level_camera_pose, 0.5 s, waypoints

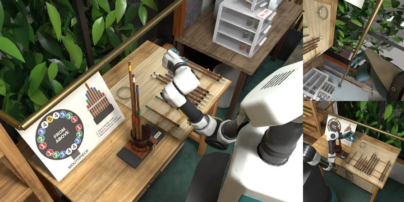R 112 764 877, 45 31 84, -89 5 46, 14, tips 15 32 124, 23 61 125, 7 61 126, -10 40 66, -22 39 59. Base. Camera 1136, 0 76 65, 100 0 0
R528691469545531584411505546014t500500500i500500500m500500500r500500500l500500500 B500500500

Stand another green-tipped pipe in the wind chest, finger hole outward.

B542453501
